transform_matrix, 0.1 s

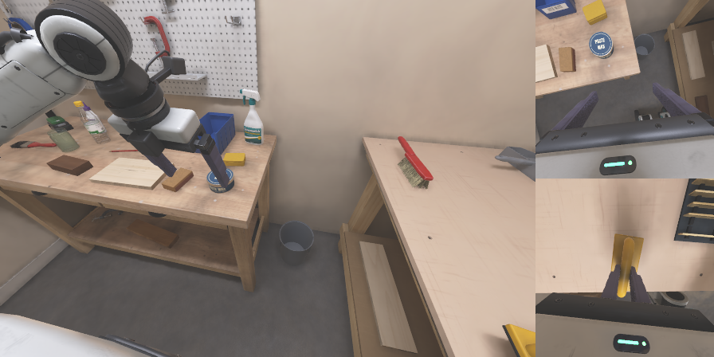R 287 -427 1030, 0 -1 -100, -100 9 0, 21. L 407 261 1119, 31 0 -95, 0 -100 0, 128. Base. Head 15 41. Camera 151 23 1378, 73 20 -65, 27 -96 0
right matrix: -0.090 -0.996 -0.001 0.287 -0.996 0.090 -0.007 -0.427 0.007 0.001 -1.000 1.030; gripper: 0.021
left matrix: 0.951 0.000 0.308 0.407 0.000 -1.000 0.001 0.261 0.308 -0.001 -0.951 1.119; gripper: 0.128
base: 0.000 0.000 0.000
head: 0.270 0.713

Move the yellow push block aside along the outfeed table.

right matrix: -0.089 -0.996 -0.001 0.287 -0.996 0.089 -0.001 -0.419 0.001 0.001 -1.000 1.014; gripper: 0.016
left matrix: 0.951 0.000 0.308 0.407 0.000 -1.000 0.000 0.261 0.308 0.000 -0.951 1.119
